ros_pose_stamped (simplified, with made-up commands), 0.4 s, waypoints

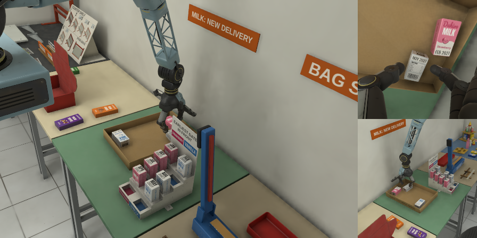R 783 144 80, 9 -2 -100, 99 9 8, 55, tips 0 -40 176, 30 124 157, 0 39 178, -30 122 159. Camera -39 -698 925, 59 57 -57, 73 -67 8
pose: {position: {x: 0.7832, y: 0.1442, z: 0.0799}, orientation: {x: 0.676, y: 0.736, z: 0.021, w: 0.039}}
gripper: {position: 0.0554}
thumb: {thumb_x: 0.0000, thumb_y: -0.0401, thumb_z: 0.1758}
index: {index_x: 0.0303, index_y: 0.1245, index_z: 0.1572}
middle: {middle_x: 0.0000, middle_y: 0.0386, middle_z: 0.1778}
ring: {ring_x: -0.0303, ring_y: 0.1224, ring_z: 0.1591}

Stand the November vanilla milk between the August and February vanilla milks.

pose: {position: {x: 0.7887, y: 0.1431, z: 0.0338}, orientation: {x: 0.709, y: 0.704, z: 0.027, w: 0.025}}
gripper: {position: 0.0556}
thumb: {thumb_x: 0.0000, thumb_y: -0.0400, thumb_z: 0.1759}
index: {index_x: 0.0303, index_y: 0.1240, index_z: 0.1574}
ring: {ring_x: -0.0303, ring_y: 0.1251, ring_z: 0.1565}
